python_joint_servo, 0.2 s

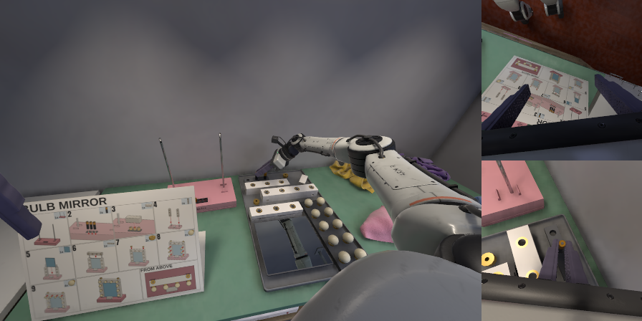R joints 79 59 -106 41 -32 50 -76, 619 -526 61, 55 34 -76, 54 -84 1, 13. L joints 134 34 -105 95 127 -98 59, 413 153 380, 0 0 -100, 0 100 0, 128. Torso joints 399. Base. Head -37 33. Camera 142 -54 568, 67 -50 -55, -60 -80 0
right.servo_j([1.370, 1.031, -1.853, 0.711, -0.551, 0.875, -1.323])
right.gripper.move(0.013)
left.servo_j([2.343, 0.592, -1.839, 1.662, 2.214, -1.703, 1.027])
left.gripper.move(0.128)
torso.move(0.399)
base.move(0.000, 0.000, 0.000)
head.move(-0.647, 0.577)

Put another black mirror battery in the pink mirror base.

right.servo_j([1.477, 1.056, -1.901, 0.799, -0.635, 0.894, -1.185])
right.gripper.move(0.000)
left.servo_j([2.343, 0.593, -1.839, 1.661, 2.213, -1.703, 1.026])
head.move(-0.645, 0.577)
